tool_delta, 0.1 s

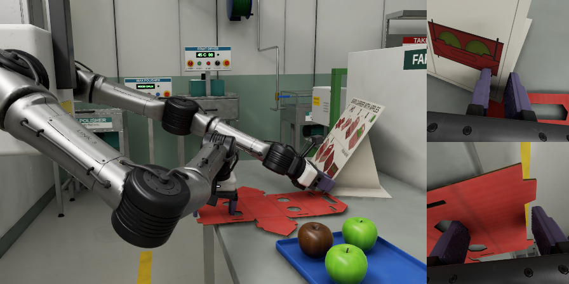R -5 340 901, -8 96 25, -99 -6 -11, 83. L 328 319 1048, 86 47 20, 12 19 -97, 21. Base. Camera 1209, 0 18 98, 100 2 0

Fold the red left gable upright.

R502511504496500501498 L499494503501500500499 B500500500
